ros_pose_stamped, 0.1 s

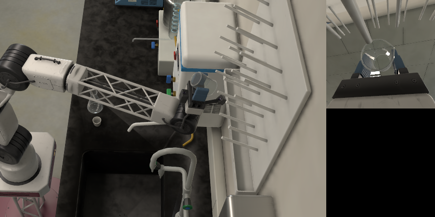R 808 -238 924, 16 0 99, 0 100 0, 51. Camera 620 -1135 2052, 5 58 -82, 100 0 6
pose: {position: {x: 0.8075, y: -0.2381, z: 0.9236}, orientation: {x: -0.001, y: 0.079, z: 0.002, w: 0.997}}
gripper: {position: 0.0505}

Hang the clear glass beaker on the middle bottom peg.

pose: {position: {x: 0.8158, y: -0.2388, z: 0.9229}, orientation: {x: 0.000, y: 0.079, z: 0.001, w: 0.997}}
gripper: {position: 0.0406}
